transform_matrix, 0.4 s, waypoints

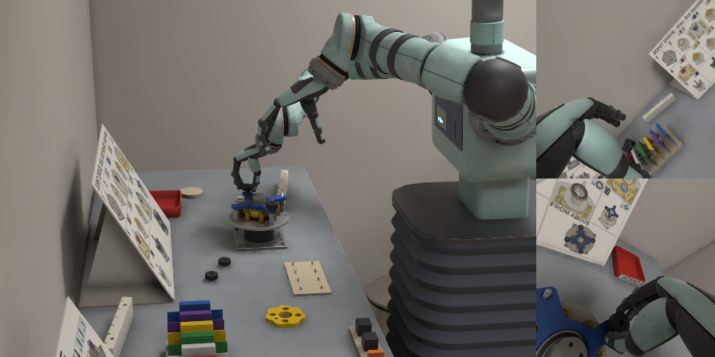R 468 -309 119, 0 0 -100, 76 -66 0, 25, tips 13 20 105, 18 57 106, 3 58 105. L 437 240 404, 0 0 -100, -100 0 0, 81, tips 13 10 103, 18 -89 104, 3 -90 105. Base. Camera 643 1691 859, -11 -93 -34, -99 11 0
right matrix: 0.656 0.755 0.001 0.468 0.755 -0.656 0.002 -0.309 0.002 0.000 -1.000 0.119; gripper: 0.025; thumb: 0.013 0.020 0.105; index: 0.018 0.057 0.106; middle: 0.003 0.058 0.105
left matrix: 0.001 -1.000 0.001 0.437 -1.000 -0.001 -0.001 0.240 0.001 -0.001 -1.000 0.404; gripper: 0.081; thumb: 0.013 0.010 0.103; index: 0.018 -0.089 0.104; middle: 0.003 -0.090 0.105
base: 0.000 0.000 0.000

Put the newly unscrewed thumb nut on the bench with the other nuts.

right matrix: 0.396 0.918 -0.002 0.467 0.918 -0.396 0.001 -0.308 0.000 -0.002 -1.000 0.119; gripper: 0.005; thumb: 0.017 0.054 0.090; index: 0.017 0.034 0.096; middle: 0.003 0.047 0.101
left matrix: 0.001 -1.000 0.003 0.437 -1.000 -0.001 -0.001 0.239 0.001 -0.003 -1.000 0.404
